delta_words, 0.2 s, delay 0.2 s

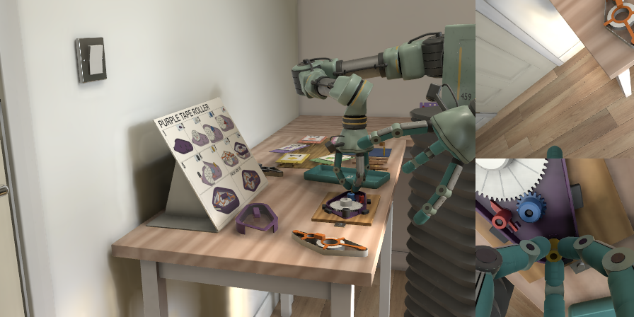R 284 398 1349, 0 100 0, -15 0 99, 9, tips 0 -13 146, 10 6 146, -12 6 146. L 254 239 857, -70 64 32, 47 8 88, 142, tips 0 82 147, 71 -41 147, -71 -41 147. Base. Camera 441, -1 23 97, 100 4 0

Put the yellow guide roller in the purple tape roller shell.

R down 12 close 9t500512494i484491491m515490491 L right 0 B500500500
